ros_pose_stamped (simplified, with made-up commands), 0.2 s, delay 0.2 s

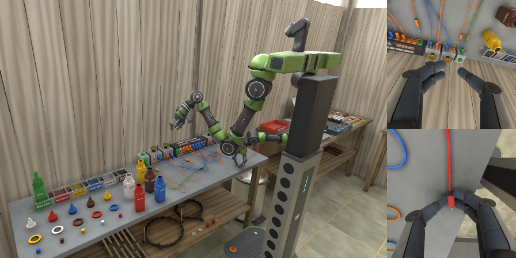R 291 24 17, -7 7 -100, -95 -30 5, 9, tips 0 -14 145, 12 12 147, -12 12 146. L 484 460 329, 42 11 -90, -19 98 3, 22, tips 0 20 145, 12 -19 147, -12 -19 146. Base. Camera -675 1283 902, 71 -60 -38, -63 -78 5
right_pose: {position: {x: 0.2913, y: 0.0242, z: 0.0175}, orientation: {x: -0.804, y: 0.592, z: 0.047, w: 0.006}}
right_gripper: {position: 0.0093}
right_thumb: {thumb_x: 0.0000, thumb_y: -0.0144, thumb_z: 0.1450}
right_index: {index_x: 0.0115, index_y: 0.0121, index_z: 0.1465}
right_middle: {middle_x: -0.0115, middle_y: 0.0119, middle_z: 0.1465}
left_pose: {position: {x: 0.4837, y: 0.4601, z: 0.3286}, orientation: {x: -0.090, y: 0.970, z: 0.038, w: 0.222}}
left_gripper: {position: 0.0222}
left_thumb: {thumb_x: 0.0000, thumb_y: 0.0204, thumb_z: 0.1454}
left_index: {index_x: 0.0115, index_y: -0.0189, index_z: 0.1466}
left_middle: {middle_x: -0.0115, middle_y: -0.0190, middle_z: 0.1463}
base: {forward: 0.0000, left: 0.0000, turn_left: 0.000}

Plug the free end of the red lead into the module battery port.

right_pose: {position: {x: 0.2906, y: 0.0216, z: 0.0222}, orientation: {x: -0.804, y: 0.593, z: 0.049, w: 0.002}}
right_gripper: {position: 0.0000}
right_thumb: {thumb_x: 0.0000, thumb_y: 0.0106, thumb_z: 0.1313}
right_index: {index_x: 0.0115, index_y: -0.0079, index_z: 0.1365}
right_middle: {middle_x: -0.0115, middle_y: -0.0081, middle_z: 0.1365}
left_pose: {position: {x: 0.4839, y: 0.4600, z: 0.3287}, orientation: {x: -0.090, y: 0.970, z: 0.038, w: 0.222}}
left_gripper: {position: 0.0225}
left_thumb: {thumb_x: 0.0000, thumb_y: 0.0209, thumb_z: 0.1456}
left_index: {index_x: 0.0115, index_y: -0.0192, index_z: 0.1462}
left_middle: {middle_x: -0.0115, middle_y: -0.0199, middle_z: 0.1466}
